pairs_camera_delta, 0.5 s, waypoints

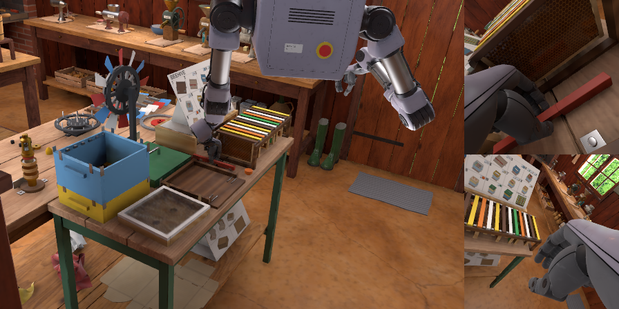R 464 -268 1813, -13 84 53, -50 -52 70, 23, tips 15 28 124, 22 66 125, 5 66 125, -11 40 66, -27 37 59. L -84 25 2000, -6 87 49, -45 41 -79, 17, tips 15 -31 124, 22 -62 125, 5 -63 125, -11 -40 66, -27 -38 60. Base. Camera 962, 8 -89 -46

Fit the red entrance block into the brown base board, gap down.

R: position x=+0 y=+0 z=+0 grip=+1 thumb thumb_x=+0 thumb_y=+0 thumb_z=+0 index index_x=+0 index_y=+0 index_z=+0 middle middle_x=+0 middle_y=+0 middle_z=+0 ring ring_x=+0 ring_y=+0 ring_z=+0 little little_x=+0 little_y=-1 little_z=+0 | L: position x=+0 y=+0 z=+0 grip=-17 thumb thumb_x=+2 thumb_y=-15 thumb_z=-3 index index_x=+0 index_y=+10 index_z=-1 middle middle_x=+0 middle_y=+8 middle_z=-1 ring ring_x=+0 ring_y=+0 ring_z=-1 little little_x=+0 little_y=+0 little_z=-1 | base forward=+0 left=+0 turn_left=+0.0
